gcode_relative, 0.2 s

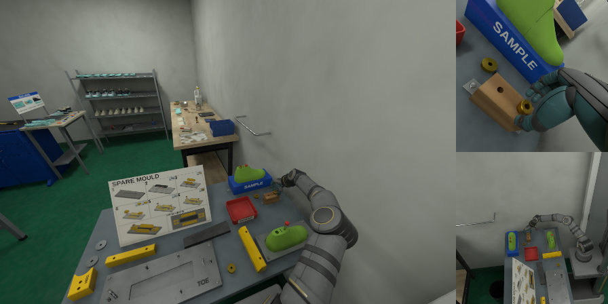R 548 -340 70, -1 0 -100, 100 1 -1, 34, tips 12 16 104, 18 63 105, 3 63 105. Base. Camera 25 129 722, 81 -27 -51, -32 -95 0

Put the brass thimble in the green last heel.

G91 G1 X0.0 Y0.0 Z0.0 A0.0 B0.0 C0.0 S25.3
M100 (thumb) -0.1 5.2 0.0
M100 (index) -1.0 -5.1 0.0
M100 (middle) 0.0 -4.9 0.0
